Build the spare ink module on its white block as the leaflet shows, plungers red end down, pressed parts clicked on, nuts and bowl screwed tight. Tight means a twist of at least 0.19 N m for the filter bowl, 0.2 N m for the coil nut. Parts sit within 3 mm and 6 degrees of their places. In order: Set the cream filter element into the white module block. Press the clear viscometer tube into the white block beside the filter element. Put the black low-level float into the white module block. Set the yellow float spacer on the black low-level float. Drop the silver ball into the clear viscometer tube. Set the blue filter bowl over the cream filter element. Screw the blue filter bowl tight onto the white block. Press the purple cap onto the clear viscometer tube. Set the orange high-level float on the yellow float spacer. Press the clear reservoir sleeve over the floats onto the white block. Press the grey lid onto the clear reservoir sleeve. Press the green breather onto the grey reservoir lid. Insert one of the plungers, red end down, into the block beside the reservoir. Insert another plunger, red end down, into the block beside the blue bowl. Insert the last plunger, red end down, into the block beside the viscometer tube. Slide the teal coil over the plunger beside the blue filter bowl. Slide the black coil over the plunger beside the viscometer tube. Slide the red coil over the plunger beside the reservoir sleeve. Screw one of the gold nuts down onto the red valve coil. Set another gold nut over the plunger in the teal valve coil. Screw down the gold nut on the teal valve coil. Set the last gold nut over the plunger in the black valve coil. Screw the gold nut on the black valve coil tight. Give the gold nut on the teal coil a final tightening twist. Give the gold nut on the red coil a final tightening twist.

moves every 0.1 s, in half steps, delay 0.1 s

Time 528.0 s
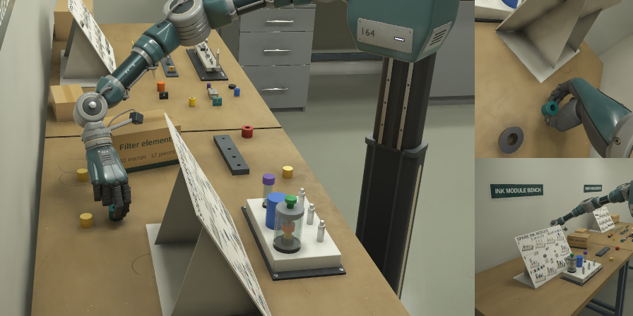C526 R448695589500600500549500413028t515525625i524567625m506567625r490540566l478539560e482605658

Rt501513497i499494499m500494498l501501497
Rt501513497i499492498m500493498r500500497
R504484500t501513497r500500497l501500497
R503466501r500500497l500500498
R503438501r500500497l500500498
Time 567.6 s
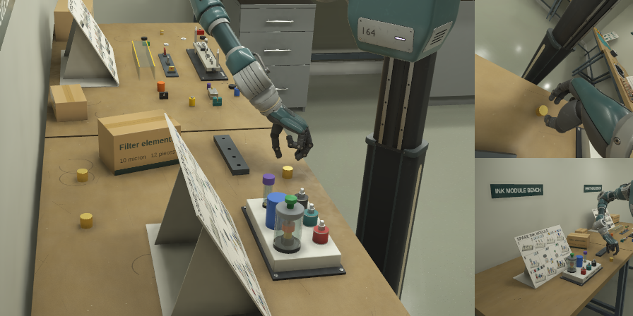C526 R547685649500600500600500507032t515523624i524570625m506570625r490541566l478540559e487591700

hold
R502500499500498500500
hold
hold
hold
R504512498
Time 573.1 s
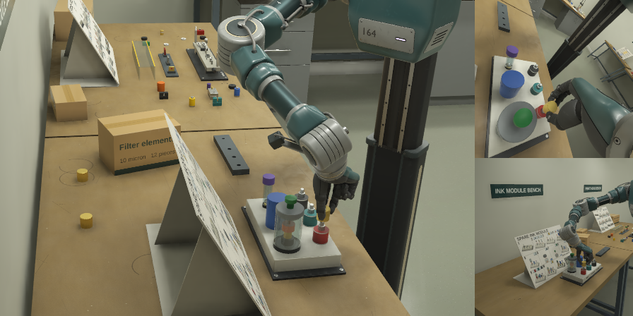C526 R558674558498600504544497590017t514531624i524565626m506563624r489543556l478541551e513602599

R501510502t503515496i498489497m500495499
R501508502
R503508501
R503508501
R503510501
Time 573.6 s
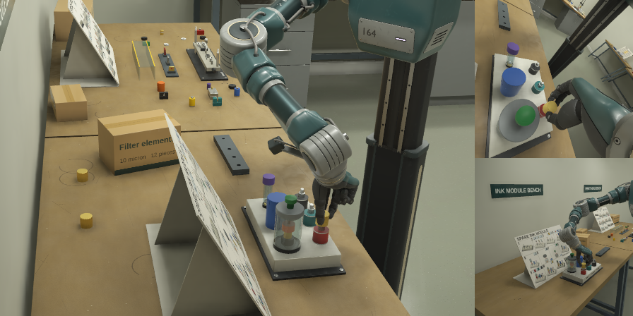C526 R558677558498600504544498590018t515531624i524565626m506563625r489543556l478541551e514603598

R503510501
R503510501
R503508501
R503508501
R503498501
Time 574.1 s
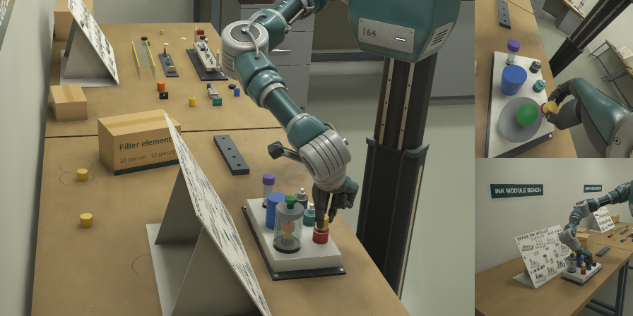C526 R558679558498600504544498590017t515531624i524565626m506562625r489543556l478541551e515604598

hold
hold
hold
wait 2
R502500504496538497500t501511497i499492498m500497499
R500500504492562498500t500503499i500498499m500499499
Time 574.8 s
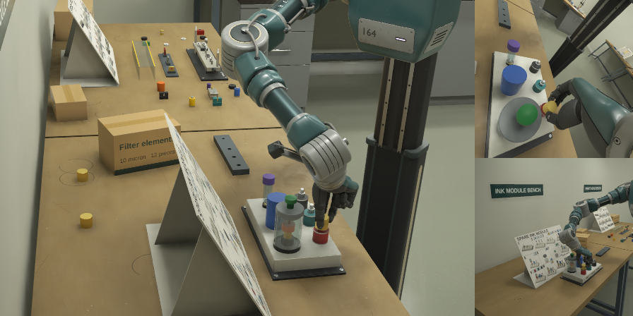C526 R558679558498600503545498589017t515531624i524565626m506562625r489543556l478541551e515604598

R498500505494510497500t500499500i500501500m500501500
R502502504496430497500t501499500i500502500m500502500
R504502500500386500500t502499500i500503500m500502500
R506500499501376502500t501499500i500503500m500502500e561498457
R503498501501374502500t500498500i500503500m500503500e548526479
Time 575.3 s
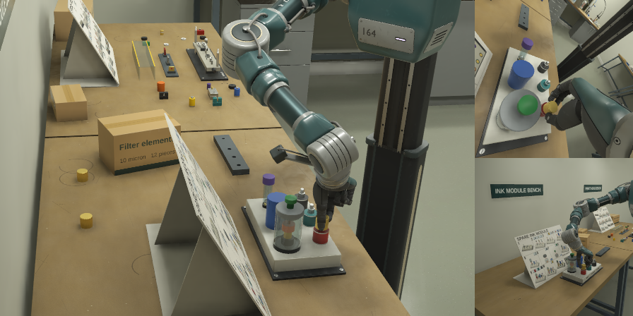C526 R558679558501600500515500599023t515528624i524567626m505565625r489543556l478541551e515604598

R501498502501374502500t500503500i499496500m501500500r501498510l501498509e533532494
R501500502501374502500t500505500i499494500m501500500e517526502
R503498501499382503500i499494500e504518507
R504500503501424502500t500503499i500498499m500498499
R503498501501470502500t500510497i499494498m500495498r500500499l500500499
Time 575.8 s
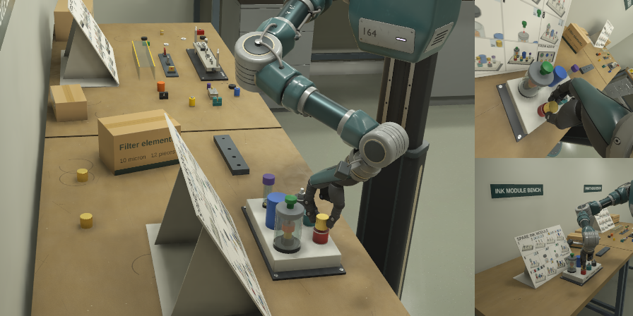C526 R558679559501600500419500559021t516530625i524566626m506566625r490541566l479539559e521610596

Rt501517494i499490497m500491497r500500497l500500497
Rt501519493i498490497
R503498501498508501500t501516495r500500497l501500497
R500498500498548501500t500512497i499492498m499494498r499500497
R500498500500594500500l501501498
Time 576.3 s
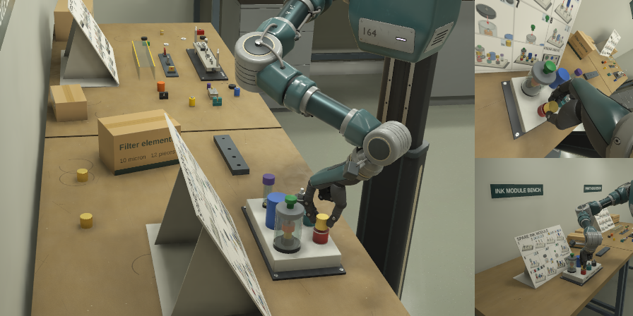C526 R558679558500600500421500561018t515532624i524565626m507565625r491541562l479539556e522609596

R501500502500618500500r500500497l500500498e501520511
R501500502500622500500t503515495m500493497l500500498e482490505
R501500502499622498500t503517494i498491497m500492497r500501497l500500498e460462505
R502498504499624498500t502514496i498493498m500494498e446474522
R502498504500624500500t500504499i499497499m500498499r500500501l500500501
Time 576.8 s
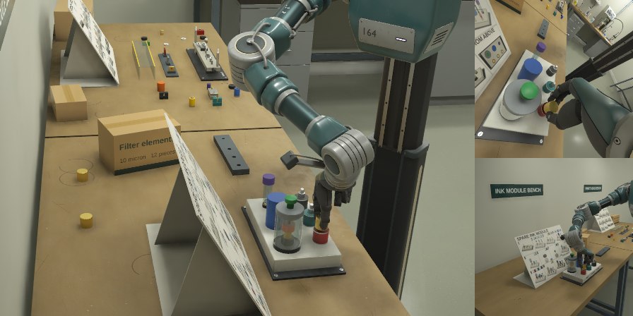C526 R557679558500600500513500599017t515532624i524564626m506564625r490541558l479540553e519610598

R502498504500608500500t500499500i500501500m500501500
R504498503499526498500t500499500m500502500
R505500502499436498500t500498500i500502500m500502500
R508500498500386500500t500498500i500503500m500502500
R505500497501376502500i500503500m500502500e559482448
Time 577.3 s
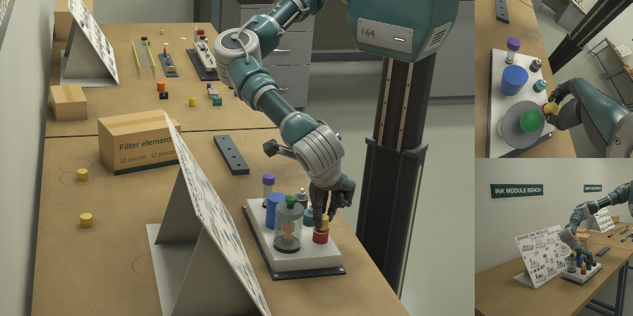C526 R558679558501600499526500597024t514528624i524567626m506567625r490541560l478540554e515608599

R501498502501374502500m499500500e547492464
R499498503501374502500t501504500i499496500m501498501r500500506l500499506e533502480
R501498502499374503500t501505500i499494500m501496501e518512495
R501500502499382503500t501505500m501496500e505516504
R503500501499424503500t500501499i500498499m500499499
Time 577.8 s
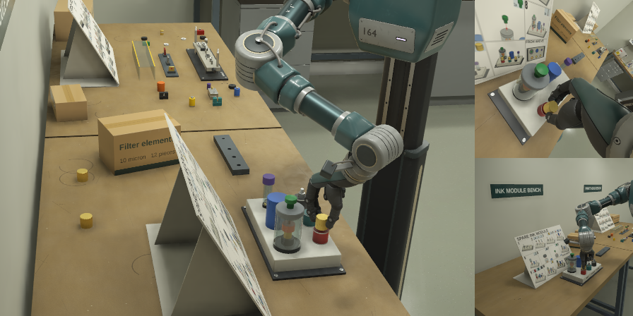C526 R558679558501600500434501575021t515530625i524566626m506566626r490540565l478539559e522608595

R502500499501470502500t501508498i499494498m500496498l501500499
R501500497501494502500t501516495i499491497m500493497r500500497l501500497
R502498499t502520494i499489497m499491497
R502498499498508501500l501500497
R500498500498550501500i498488497r500500497l501501497
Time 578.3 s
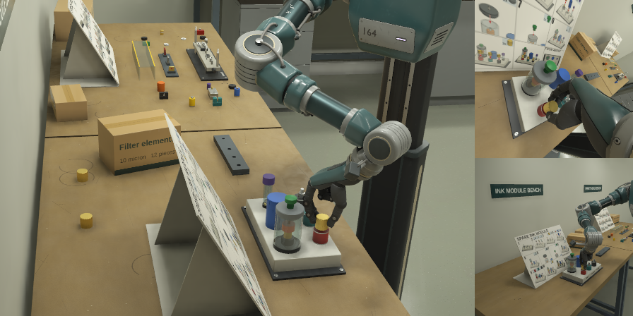C526 R558679558500600500419500558018t514532624i525565626m506564625r490541563l479539557e522609596

R500498500500594500500
R500500500500620500500t504518494r500500497l500500498e501524511
R498500501500624500500r499500497l500500498e481492508
R499500503500624500500e461464507
R501498502500624500500t504514496i498491498m500494498r500500498e449472523
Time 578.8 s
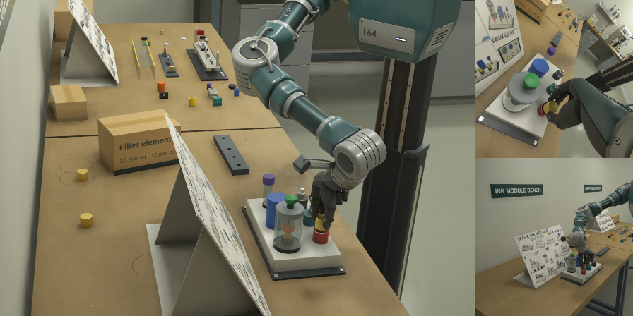C526 R557679558500600500502500600017t513532624i524565626m505563625r490540559l479540553e519610598

R501498502499624498500t501505498i499497499m500498499r500500501
R500498504499608498500t499500500i500501500m500501500l500500501
R502500504499526498500t499499500i500501500m500502500
R504500503500436500500t501499500i500502500m500502500r500500501
R508500498500386500500t501499500i500503500m500502500
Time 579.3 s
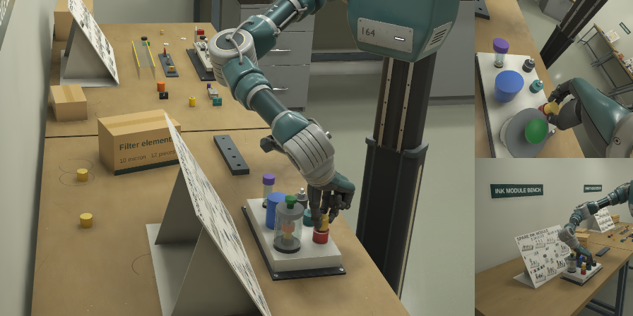C526 R557679559501600500554500584022t512529624i524566626m505566625r490540559l479540554e510611605

R506500499501376502500t501498500i500503500m500503500e555482450
R503498501501374502500m500501500e544492468
R502498504501374502500t502504500i500495499m501497500r500500506l500499506e531502481
R501498502501374502500t502505500i500493499m501495500e516512496
R501500502501384502500m501495500e502518508
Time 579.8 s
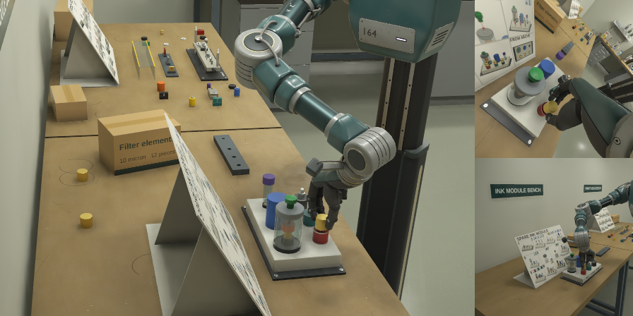C526 R558679558501600500441500581021t514530625i524566625m506566625r490540564l478538559e522608595

R503500501501426502500t501504499i499498499m500499499
R503500501498470501500t500511497i499496499m500496498r500500498l501501498
R502500499498494501500t501519494i498492498m500493497r500500497
Rt501519493i498491497m500491496l501501497
R503498501500508500500t501519493i498490497m500490496r500500497l501500497
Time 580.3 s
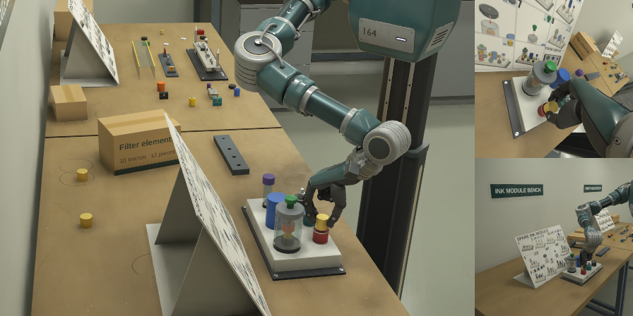C526 R558679558500600500418500557018t515532624i524565625m506565625r490540563l479539558e521609596

R500498500500550500500r500500497
R500498500500594500500r500500497l500500498
R501500502500618500500r500500497l500500498e501520511
R501500502500622500500e481490508
R502498504500624500500r500501497l500501498e462462504
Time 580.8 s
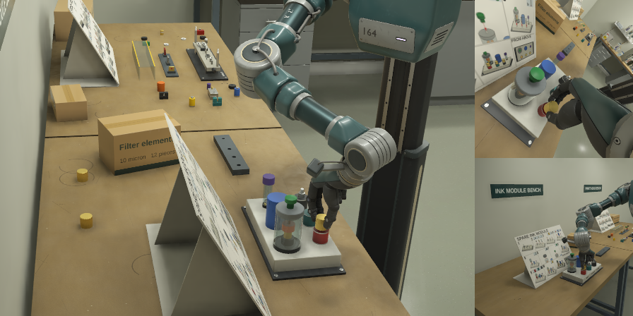C526 R557679558500600500470500595017t514532624i524564625m507565625r491540559l479539554e522613597

R502498504500624500500t501515495i499493498m499493497r500501499e448474521
R502498504499624498500t500505499i500498500m500498500r500500501l501500500
R504498503499608498500t500499500i500501500m500501500l500499501
R504498503499526498500t500499500i500502500m500502500
R505500502500436500500t500499500i500502500m500502500
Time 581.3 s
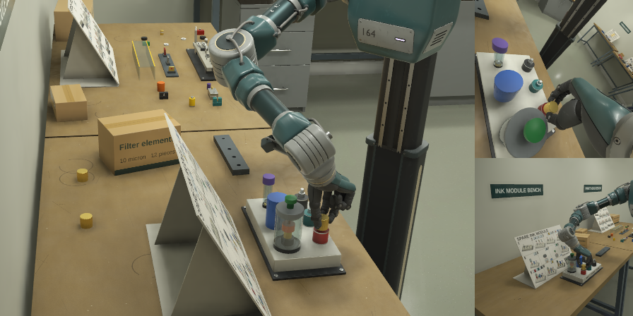C526 R557679559500600500561500579022t513529624i524565625m506566625r491540559l479539554e510611606

R507500496501386502500t501499500i500503500m500502500
R506500499501374502500i500501500e557482449
R501498502501374502500e544492468
R499498503501374502500t501503500i499500500m500497500r499500507l500500506e533502480
R501498502501374502500t501505500m500495500e518512495
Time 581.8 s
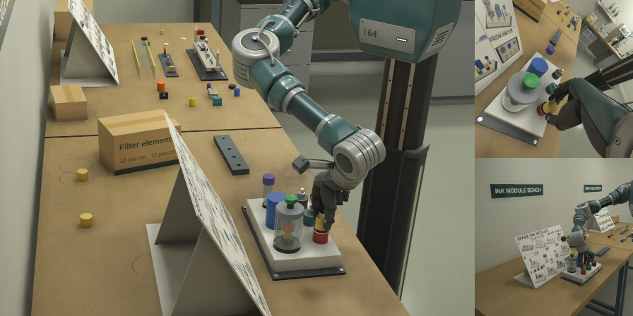C526 R558679558501600500472500596025t514528624i524568625m506568625r491540559l478539554e520608596

R501500502501382502500e502516508
R501500502499424503500t500503499i500499499m500499499
Rt501510497i500495499m500496498r500500498l501500499
R499500498t501517494i500491498m500493497r500500497l501500497
R501498497500500500500t502519493i499491498m500492497
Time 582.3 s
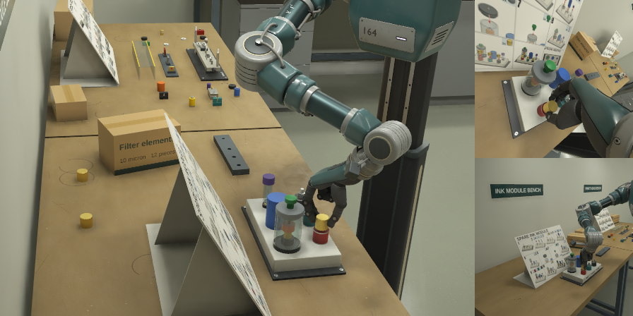C526 R558679559500600500418500557019t515532624i523567625m506565625r490540565l479539559e521609596

Ri499491498m500491497r500500497l501500497
Rr500500497
R499498498500510500500l501501498
R499498498498550501500r500500497l500500498
R499498498498596501500
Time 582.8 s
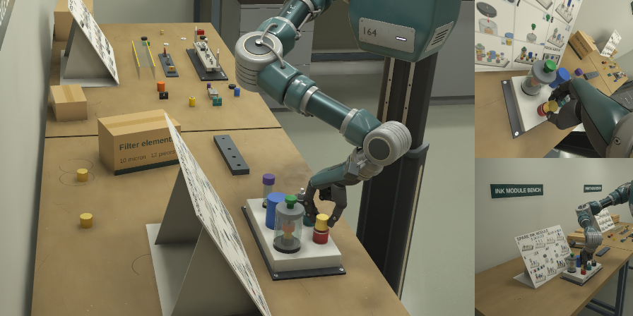C526 R558679559501600500421500561018t514533624i524566625m506564625r490540561l479540555e522609596

R497500499500620500500t504518494r500501497l500500498e501522511
R498500501500626500500e480492506
R499498503500626500500e460462505
R499498503500628500500t504514496i499494498m500493497l500501499e446472522
R499498503499628498500t501505499i500498500m500498500l500501500
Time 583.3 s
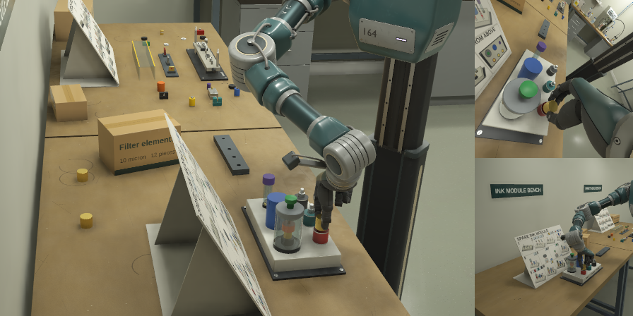C526 R558679558500600500512500599017t514532624i524566625m506564625r490541558l479540553e519610598

R500498504501612497500t499500500i500501500m500501500r500500501l500500501
R500498504502528499500t499499500i500502500m500502500l500499501
R504500503500438500500t501499500i500502500m500502500
R508498498500388500500t502500499i500502500m500502499
R506498499501378502500t501500499i499500500m500501500e556484452
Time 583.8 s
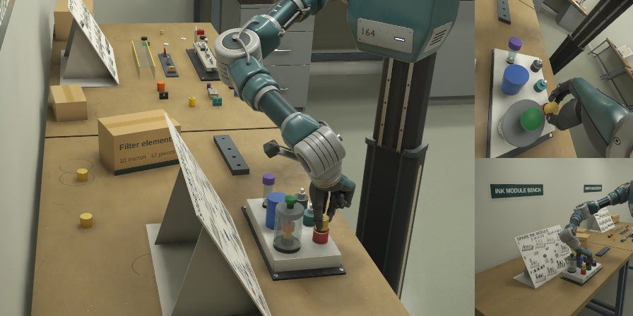C526 R557680558500600499535501594023t513529624i524568625m506566625r490541559l478540553e513610602

R503498501501378502500i500499500e546494467
R504500503501378502500t502501500i500498500m500498500r500499507l501499506e532506483
R504500503501376502500t502502501i500496500m500495500e516512496
R504500503501384502500t501502501i500496500m500500501r500500506e501514506
R503498501500426500500t500498500i500501500m500501500
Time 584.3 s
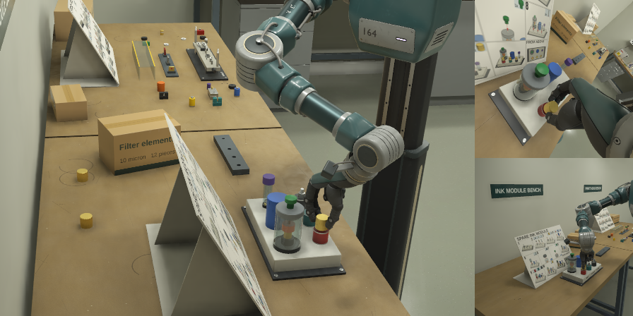C526 R558679558500600500433500574021t515530624i524566625m506565625r490540565l479539559e522609595

R503500501500470500500t500506498i499498499m500497498r500501500
R502500499t501513496i499494498m500493497r500500497l500501498
Rl501500497
R503498501500510500500t501511497i499494499r500500497l501501497
R501498502500550500500m500493498r500500497l501501497
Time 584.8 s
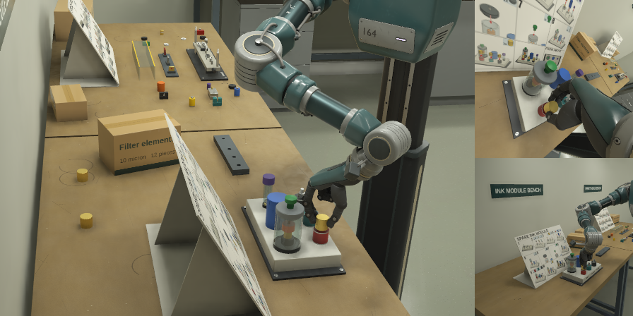C526 R558679558500600500419500559019t515531624i524566625m506566625r490540563l479539557e521609596

R500500500500594500500r500500497
R501500502500618500500r500500497l500500498e502524512
R501500502500622500500t502512496i499494498r500500497l500500498e483494507
R501500502500624500500t502514496i499493498m499493497l500500498e463464504
R501500502500624500500t502512497i499495499m499495498e448472521
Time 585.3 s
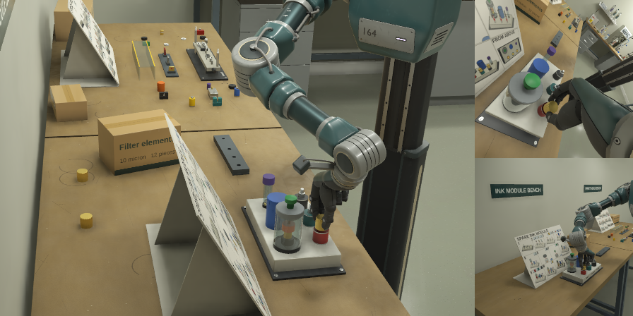C526 R557679558500600500491500600018t515531624i524565625m507564625r490540559l479540553e521612598

R501498502499624498500t500504499i500498499m500498499r500500501l500500501
R502498504499608498500t500499500i500501500m501501500
R502500504500526500500t500498500i500501500m501502500
R504500503500436500500t501498500i500502500m500502500
R508500498500386500500
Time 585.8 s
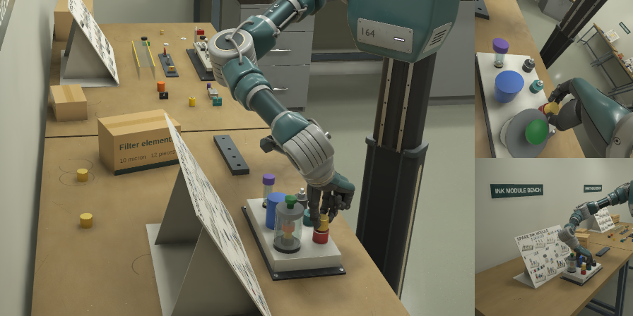C526 R557679559500600500555500584023t514529624i524566625m507566625r490540559l479540554e510611605

R506500499501376502500i500501500e558484451
R503498501501374502500e546492467
R501498502501374502500t500502500i500498500m500498500r500500507l500499506e533502480
R501498502499374503500t500503500i500496500m500496500e516512496
R501500502499382503500i500501500e502518508
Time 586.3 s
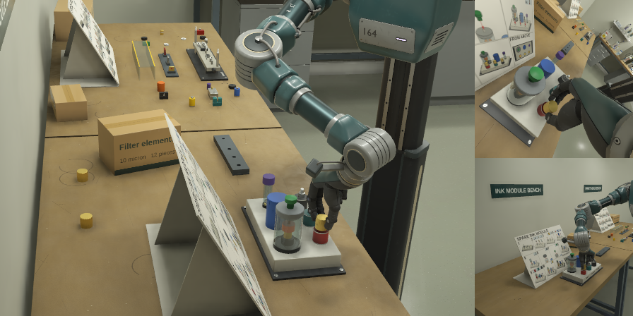C526 R558679558501600500451500587023t515529624i524567625m506566625r491540563l479539557e522608595

R503500501501424502500t500503500m500501500
R502498499501470502500t500505499i499496499m500498499r500500499l501500499
Rt501512497i499492499m500494498r500500497l501500497
Rt502517494i498489497m499490496
R500500500500510500500t501512496i499493498m500492497r500500497l501500497
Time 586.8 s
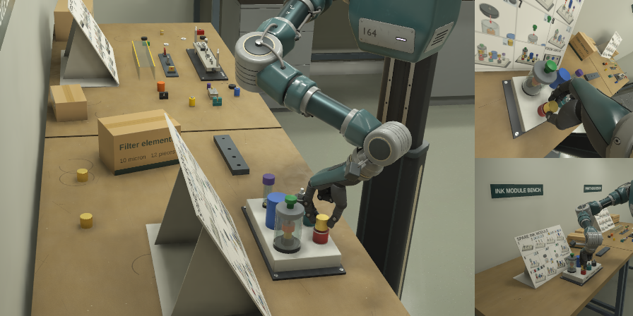C526 R558679558500600500418500557018t515532624i524565625m506565625r491540564l479539557e522609596

R500500500500550500500t501513496i499492498m500492497r500500497l501500497
R500498500498594501500t501512497i499494499m500493498
R501500502500618500500t502512497r499500497l500500498e499520512
R501500502500622500500t503514496i499493498m500492497r499500497l500500498e482490505
R501500502500622500500t503516495i499492498m500492497l500500498e462462504
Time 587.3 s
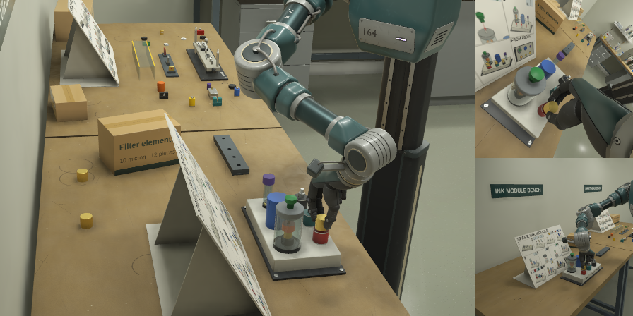C526 R557679558500600500470500595018t514531624i524565625m506564625r490540560l479539554e523614597

R501500502500624500500t502513496i499494499m500494498e447474524
R501500502499624498500t500505499i499498500m500498500r500500501l500500501
R502500504499608498500t500499500i500501500m500501500
R502500504499526498500t500498500i500501500
R505500502500436500500t500498500i500502500m500502500
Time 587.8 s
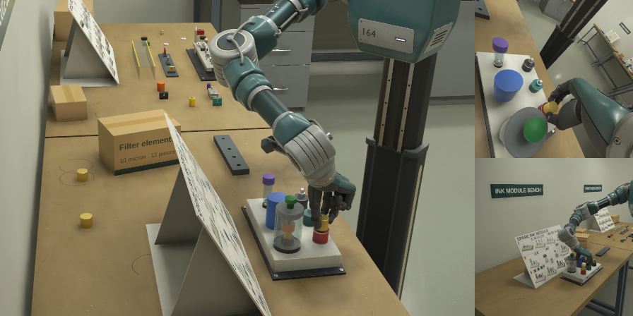C526 R557679558500600500564500577021t514529624i524565626m506565625r490540560l479539554e510611605

R508500498498386501500t500499500i500503500m500502500
R506500499499376503500t500499500i500501500e555482450
R501498502501374502500t500499500r500500501l501500501e546492467
R501498502501374502500t501503500i500496500m500497500r500501506l500500506e533502480
R501500502501376502500t501505500i500494500m500495500e518512495
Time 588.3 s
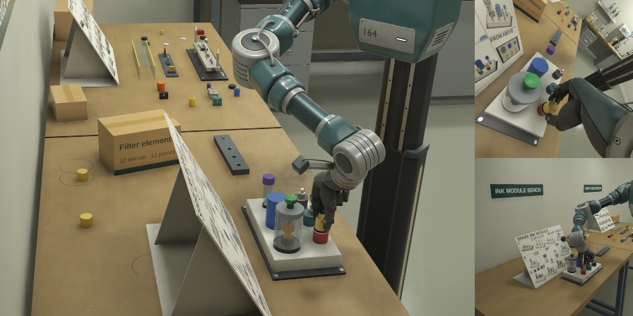C526 R558679558501600500471500596025t514528624i524568626m506567625r490540561l479539555e520608596

R501500502499384503500i500499500m500495500l500500504e504520507
R503498501499424503500t500503499i499497499m500499499r500500501
Rt500510497i499493498m500496498r500500498l501500498
R502500499500494500500t501516495i498490497m500493497r500500497
R502500499500500500500t501513496i499492498m500494498r500500497l501500497
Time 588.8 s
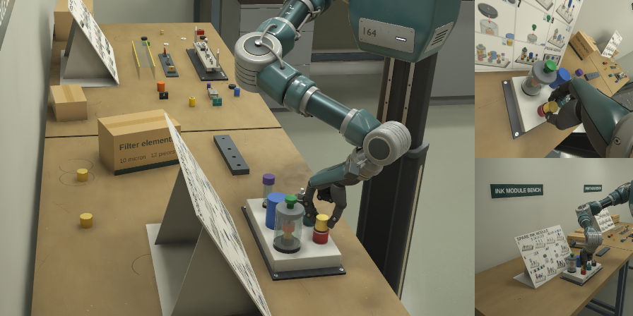C526 R558680559500600500418500557019t515531624i524565626m506565625r490540565l479539559e522610596

Rt501513496i499491497m500493497r500500497l501500497
R503498501500508500500r500500497
R502498499500550500500t501514496m499492497r500500497l500500498
R502498499500594500500r500500497l500500498
R501500502500618500500t503513496i498493498m500493497l500500498e501520511
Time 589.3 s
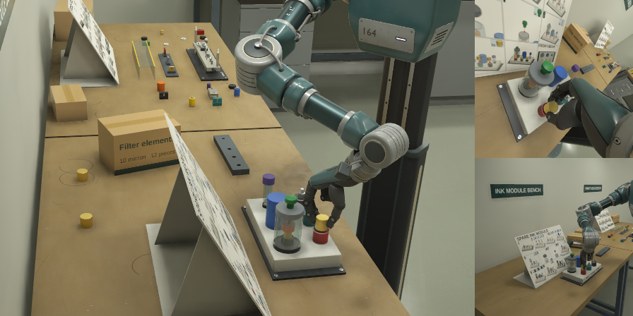C526 R558680558500600500441500581018t513532624i524564625m506565625r490540560l479539554e523613597

R501500502500622500500t504514496i498492498m500492497r500501497l500501498e480488506
R501498502500624500500t504517495i498491498m500492497l500501498e460460505
R501498502500624500500t502514496i499492498m500494498e448474521
R501498502500624500500t500505499i500497499m500498499r500499501l500499501
R502498504499608498500t499499500i500500499m500501500l500499501
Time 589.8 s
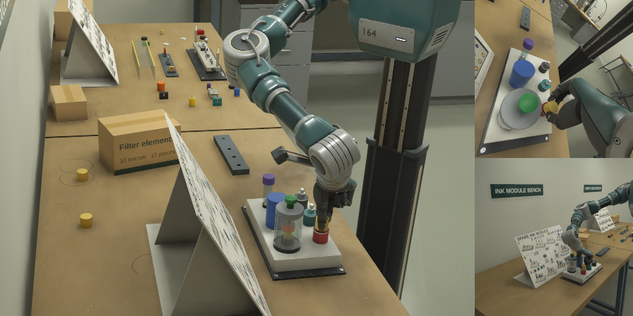C526 R557680558500600500535500594018t514531624i525564626m506564625r490541557l479540552e516609599

R502498504499526498500t500498500i499501500m500501500
R504500503500436500500t500498500i499502500m500502500
R507500496501386502500t501498499i500503500m500502499
R505500497501374502500m500502500e559482448
R503498501501374502500m500501500e546492467
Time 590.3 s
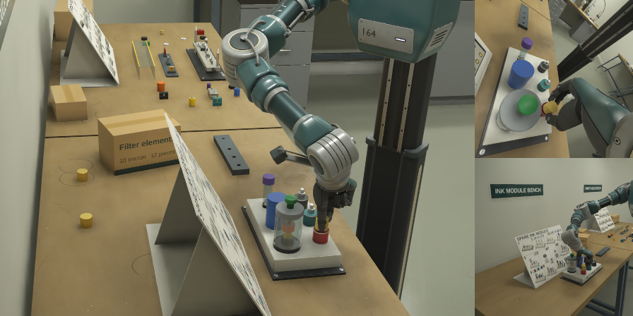C526 R558680558500600500504500600025t514527624i524568625m506567624r491540558l478539553e518608597

R500500504501374502500t501502501i499500500m500499501r499500508l501500507e531502481
R501500502501374502500t501503501m500496500e516512496
R501500502501382502500m500496500l500500505e502518508
R503498501501424502500t500504500m500499500r500501502
Rt501506499i500497500m500497499r500501499
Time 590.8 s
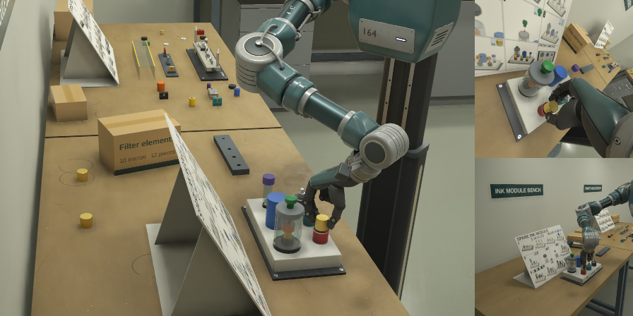C526 R558680559501600501421500561022t515530624i523568625m506565625r490540566l479539559e522610596

R502500499498496501500t501513496i499494499m500494498r500500497l501500497
Rt501509497i500496499m500495498r500500497
Rt501509497i500496499m500494498r500500497
R500498500500508500500t501510496i500495498m500493497r500500497l501501497
R500498500500550500500t501511497i499495499
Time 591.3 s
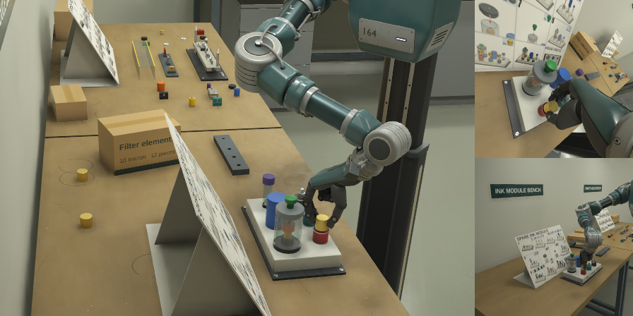C526 R558680558500600500418500557019t515532624i524566625m506565625r490540563l479539557e522610596

R500500500500594500500t501513496i499494498m500492497r500500497
R500500500500618500500t503515496i499494499m500491497r500501497l500500498e501520511
R501500502500624500500t503517494i499493498l500500498e482490505
R501498502500624500500t503518494i499492498m499490496r500501497l500500498e462462504
R501498502499624498500t502514496i499494499m499493498e447474524
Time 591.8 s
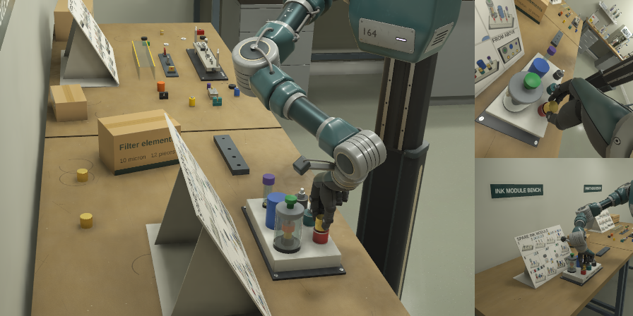C526 R557680558500600500492500600018t515532624i524565625m507564625r490541558l479540553e521613598

R502498504499624498500t500505499i500498500m500498499r500500501l500500501
R502498504499608498500t500499500i500501500m501501500
R502500504500526500500t500499500m501502500
R504500503500436500500t500499500i500503500m500502500
R508500498500386500500t501499500i500502500
